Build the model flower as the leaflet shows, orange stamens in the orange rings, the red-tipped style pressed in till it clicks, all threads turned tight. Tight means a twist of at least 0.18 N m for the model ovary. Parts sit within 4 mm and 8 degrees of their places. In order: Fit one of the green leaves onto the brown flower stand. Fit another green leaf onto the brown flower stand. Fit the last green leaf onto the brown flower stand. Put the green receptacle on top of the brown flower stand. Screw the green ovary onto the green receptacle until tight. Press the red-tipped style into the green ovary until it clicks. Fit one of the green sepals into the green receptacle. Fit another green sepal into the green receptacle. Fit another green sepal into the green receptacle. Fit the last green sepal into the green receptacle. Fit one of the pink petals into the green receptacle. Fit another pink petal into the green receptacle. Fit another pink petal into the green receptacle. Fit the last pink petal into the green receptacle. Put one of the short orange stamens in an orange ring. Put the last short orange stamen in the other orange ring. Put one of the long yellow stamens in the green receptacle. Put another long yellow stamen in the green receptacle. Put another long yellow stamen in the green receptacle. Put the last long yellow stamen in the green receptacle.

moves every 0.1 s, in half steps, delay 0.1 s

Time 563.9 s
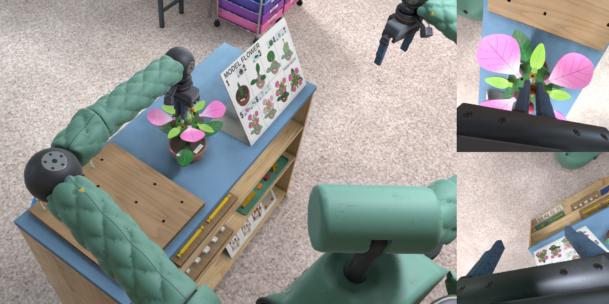C550 R635717530500600500420500440110e728705457 L478769508500600500415500552011e419701395

L502512498500500500500
L499510496
L499512496
L500510498
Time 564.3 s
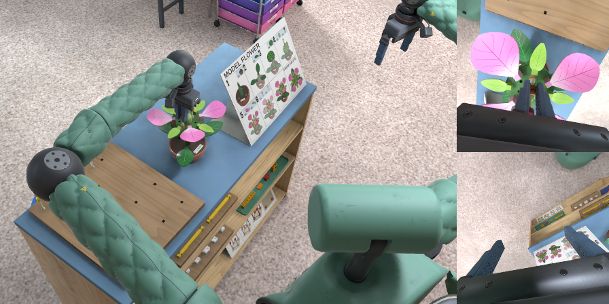C550 R635717530500600500420500440110e728705457 L478772508500600500415500552011e420702396

L500508498
L499506496
hold
hold
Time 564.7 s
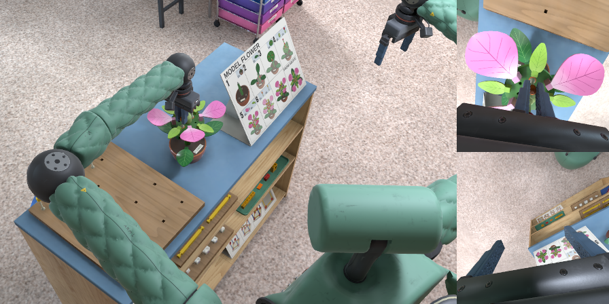C550 R635717530500600500420500440110e728705457 L478775508500600500415500552011e420704396

L500502498500500500510
L500502498500500500507
hold
hold
L501492496
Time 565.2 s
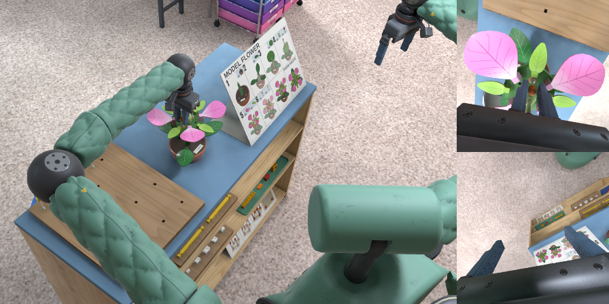C550 R635717530500600500420500440110e728705457 L478775509500600500415500552018e420704396

L501482494
L499470496
L499456496e514484512
L500436498e516474509
